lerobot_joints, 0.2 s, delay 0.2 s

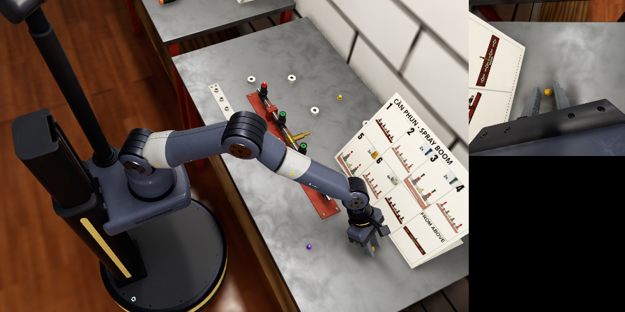R joints 39 63 49 -23 40 -139, 588 -494 22, 23 -50 -84, -91 -42 0, 28. Torso joints 473. Base. Camera 57 -695 1130, 22 50 -84, 92 -40 0
{"j1.pos": 38.7, "j2.pos": 62.7, "j3.pos": 49.0, "j4.pos": -22.7, "j5.pos": 40.1, "j6.pos": -139.5, "grip.pos": 25, "t1.pos": 472.7, "forward.pos": 0.0, "left.pos": 0.0, "turn_left.pos": 0.0}

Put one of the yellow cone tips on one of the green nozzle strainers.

{"j1.pos": 38.7, "j2.pos": 62.8, "j3.pos": 48.9, "j4.pos": -22.6, "j5.pos": 40.2, "j6.pos": -139.5, "grip.pos": 7, "t1.pos": 472.7, "forward.pos": 0.1, "left.pos": -0.2, "turn_left.pos": 0.0}
